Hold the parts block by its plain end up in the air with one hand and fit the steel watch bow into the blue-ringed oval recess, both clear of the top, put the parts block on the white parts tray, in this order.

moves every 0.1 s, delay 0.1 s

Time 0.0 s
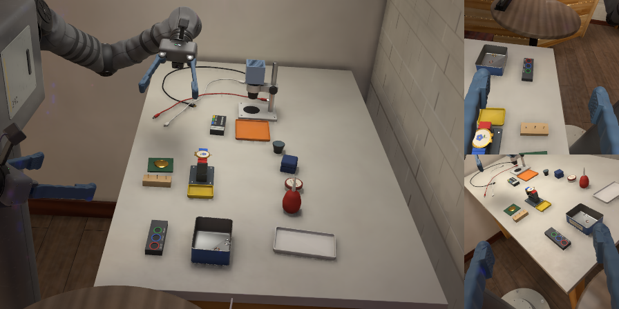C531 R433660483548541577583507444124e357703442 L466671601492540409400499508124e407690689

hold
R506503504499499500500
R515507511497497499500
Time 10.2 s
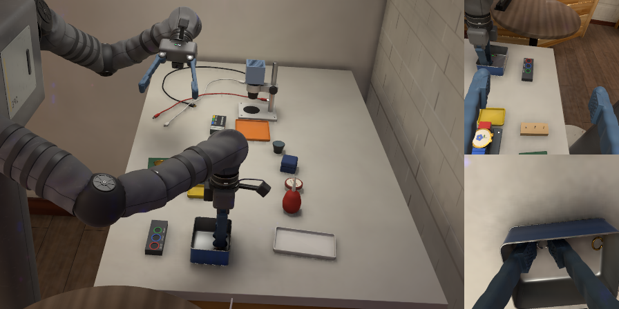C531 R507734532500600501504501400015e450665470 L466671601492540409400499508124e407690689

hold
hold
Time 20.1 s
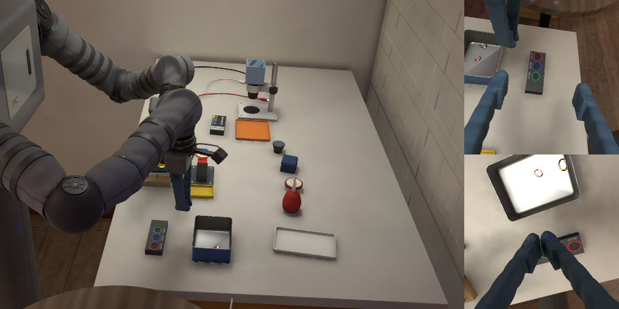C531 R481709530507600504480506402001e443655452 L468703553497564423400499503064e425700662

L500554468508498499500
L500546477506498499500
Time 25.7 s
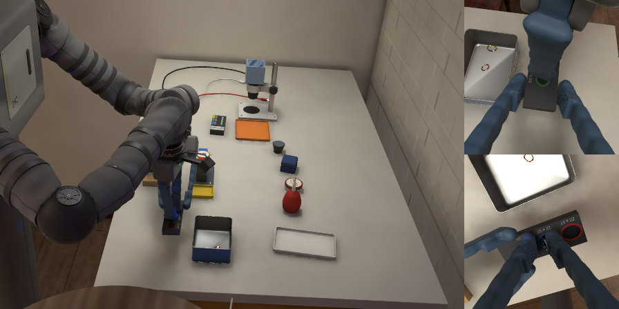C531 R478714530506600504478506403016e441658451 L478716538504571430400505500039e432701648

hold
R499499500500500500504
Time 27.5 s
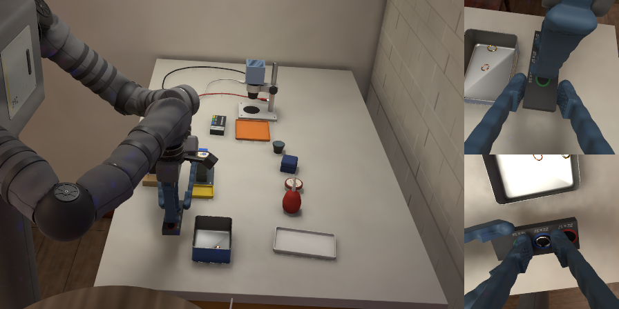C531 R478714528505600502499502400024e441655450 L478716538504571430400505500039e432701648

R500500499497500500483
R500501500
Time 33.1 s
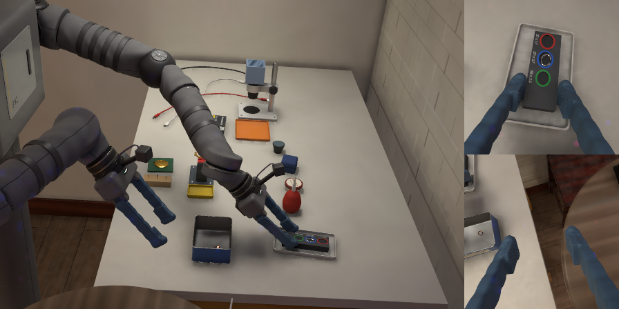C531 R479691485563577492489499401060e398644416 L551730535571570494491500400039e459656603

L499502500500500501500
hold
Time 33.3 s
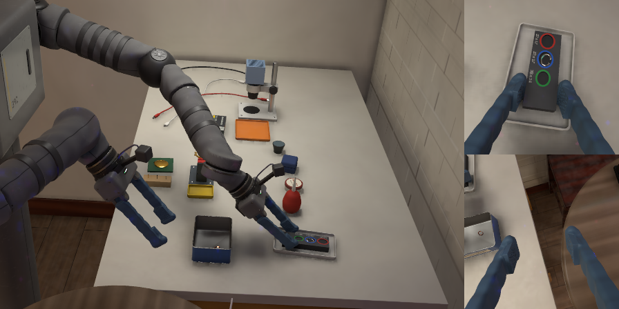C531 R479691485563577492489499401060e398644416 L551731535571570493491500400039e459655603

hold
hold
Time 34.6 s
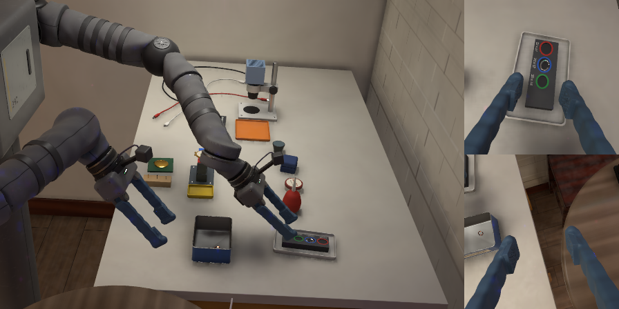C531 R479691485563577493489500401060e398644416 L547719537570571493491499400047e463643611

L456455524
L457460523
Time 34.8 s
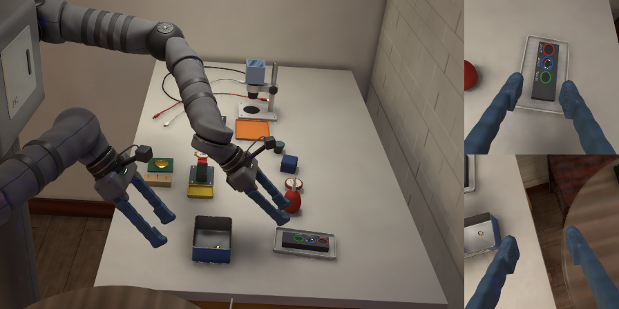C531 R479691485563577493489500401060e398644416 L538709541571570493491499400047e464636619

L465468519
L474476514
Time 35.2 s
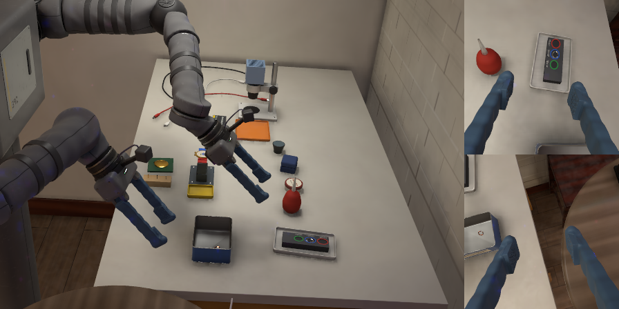C531 R479691485563577493489500401060e398644416 L529701546571570493491499400070e463627627

hold
hold
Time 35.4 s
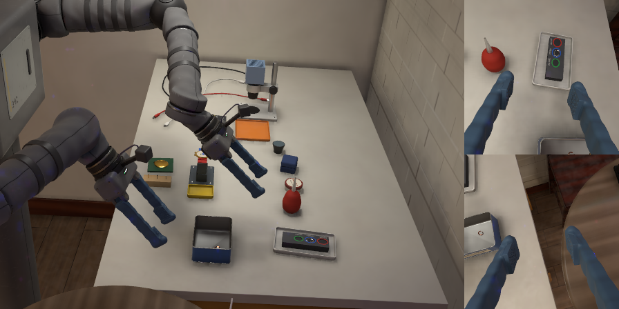C531 R479691485563577492489500401060e398644416 L528700546570571493491499400070e463626627

L500500500
hold
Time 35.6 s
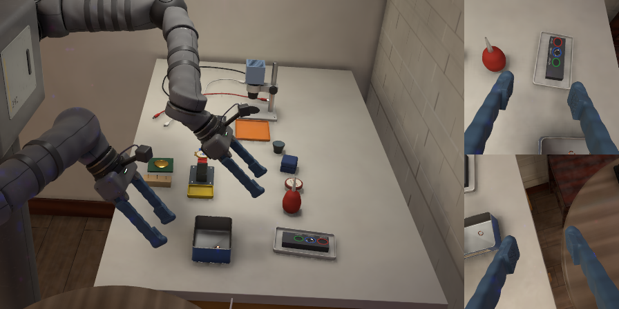C531 R479691485563577492489499401060e398644416 L528700546570571493491500400070e463626627

hold
hold
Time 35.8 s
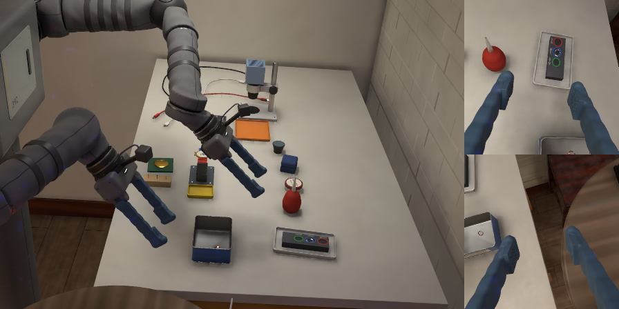C531 R479691485563577492489499401060e398644416 L528700546570571493491500400070e463626627

hold
hold
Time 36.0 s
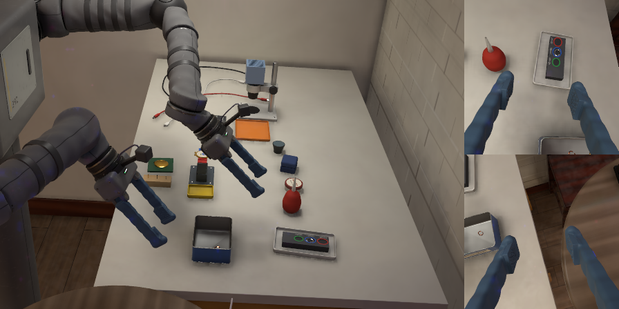C531 R479691485563577492489499401060e398644416 L528700546570571493491500400070e463626627

hold
hold
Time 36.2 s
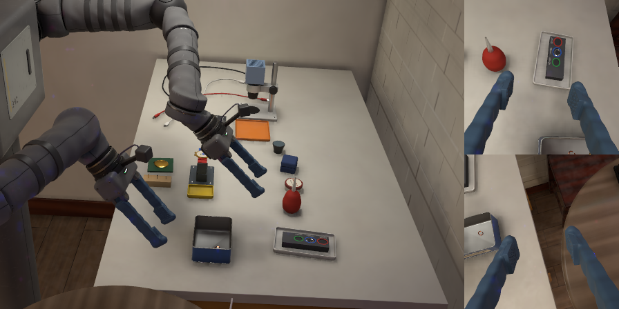C531 R479691485563577492489499401060e398644416 L528700546570571493491500400070e463626627

done
